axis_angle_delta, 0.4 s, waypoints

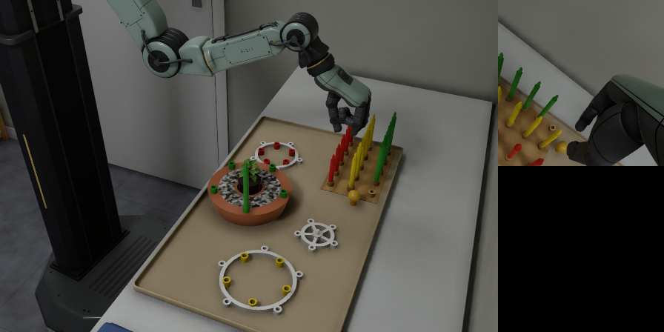R 734 133 203, 1 -1 -100, 99 13 1, 9, tips 20 37 149, 21 76 151, 8 53 90, -14 49 80. Base. Camera 1055 -924 907, -39 70 -60, 87 49 0

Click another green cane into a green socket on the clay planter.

position: 7.3 6.4 -2.0; rotation: 0.03 0.06 1.00 6.7; gripper: 0.9; thumb: 0.0 0.0 0.0; index: 0.0 0.0 0.0; middle: 0.0 0.0 -0.1; ring: 0.0 0.0 0.0
base: 0.0 0.0 0.0
